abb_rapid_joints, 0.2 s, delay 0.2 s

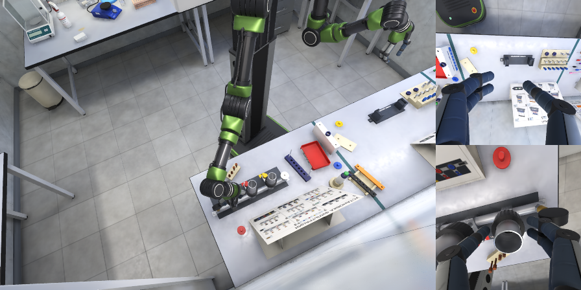R joints 62 27 50 32 -101 54, 361 -624 117, -1 -1 -100, -44 -90 1, 62, tips 0 -40 145, 12 39 147, -12 39 147. L joints 5 -3 135 -38 -98 -129, 448 322 387, 20 6 -98, 34 93 12, 48, tips 0 33 145, 12 -32 147, -12 -32 146. Torso joints 831. Base. Camera 627 -796 1218, -42 25 -87, 66 74 -10
T_ROB_R: MoveAbsJ [61.7,26.7,50.5,31.7,-101.0,54.2], vmax, fine, tool0;
T_ROB_R: g_MoveTo 62.0;
T_ROB_R: Set_thumb [0.0,-40.2,145.4];
T_ROB_R: Set_index [11.5,38.6,146.7];
T_ROB_R: Set_middle [-11.5,39.2,147.1];
T_ROB_L: MoveAbsJ [4.8,-3.0,134.8,-37.8,-97.6,-129.2], vmax, fine, tool0;
T_ROB_L: g_MoveTo 48.3;
T_ROB_L: Set_thumb [0.0,33.4,145.4];
T_ROB_L: Set_index [11.5,-32.0,146.7];
T_ROB_L: Set_middle [-11.5,-32.2,146.1];
Set_torso [831.0];
Set_base [0.0,0.0,0.0];

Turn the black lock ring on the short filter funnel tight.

T_ROB_R: MoveAbsJ [58.0,33.8,38.0,14.6,-108.4,22.7], vmax, fine, tool0;
T_ROB_R: g_MoveTo 62.9;
T_ROB_R: Set_thumb [0.0,-40.7,145.4];
T_ROB_R: Set_index [11.5,38.8,146.7];
T_ROB_R: Set_middle [-11.5,39.6,147.2];
T_ROB_L: MoveAbsJ [4.8,-2.9,134.8,-37.8,-97.6,-129.2], vmax, fine, tool0;
T_ROB_L: g_MoveTo 48.5;
T_ROB_L: Set_thumb [0.0,33.6,145.4];
T_ROB_L: Set_index [11.5,-32.4,146.8];
T_ROB_L: Set_middle [-11.5,-32.9,146.2];
Set_base [-0.2,0.0,0.0];
